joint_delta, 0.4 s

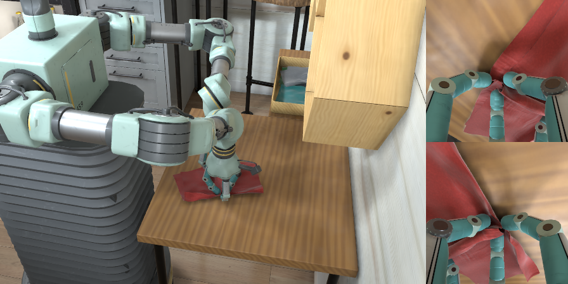R joints 97 12 -119 95 -104 72 9, 475 -21 12, -1 3 -100, -63 -78 -2, 15, tips 0 -18 144, 12 7 143, -12 7 143. L joints 84 27 -100 112 -130 95 52, 432 85 13, 1 -2 -100, 100 -10 1, 17, tips 0 18 144, 14 -8 143, -14 -8 143. Torso joints 262. Base. Camera 621 -846 846, -16 77 -62, 98 21 0

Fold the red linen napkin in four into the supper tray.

R495504505498507497493492t500503500i496499499m504498499 L495505505506494491506490t500495499i495502499m504503499 B500500500
